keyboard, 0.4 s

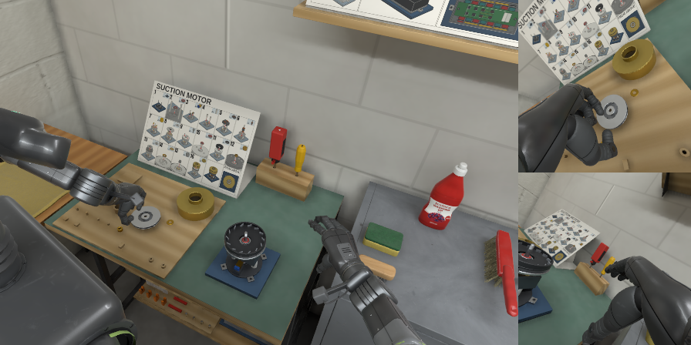R 194 716 579, -23 76 61, -16 -64 75, 96, tips 15 -12 123, 21 106 124, 4 106 125, -13 107 122, -28 104 102. L -300 774 706, 1 100 0, -26 0 -97, 14, tips 17 -26 107, 17 -67 108, 6 -43 74, -10 -40 66, -22 -39 60. Base. Camera 868, 4 64 77, 100 -7 0

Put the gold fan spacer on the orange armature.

R> a1 L> a52 f25 w14 q10
